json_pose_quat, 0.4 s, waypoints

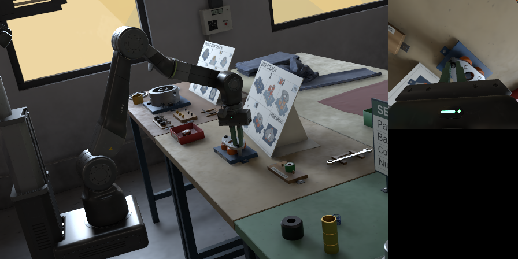R 569 25 66, 0 0 -100, -78 63 0, 12. Base. Camera 116 -1507 697, 18 93 -33, 95 -25 -17
{"arm": {"position": [0.569, 0.025, 0.066], "rotation": [0.001, 0.432, -0.902, 0.000], "gripper": 0.012}, "base": [0.000, 0.000, 0.000]}

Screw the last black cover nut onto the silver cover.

{"arm": {"position": [0.570, 0.025, 0.066], "rotation": [0.002, 0.343, -0.939, -0.001], "gripper": 0.022}}
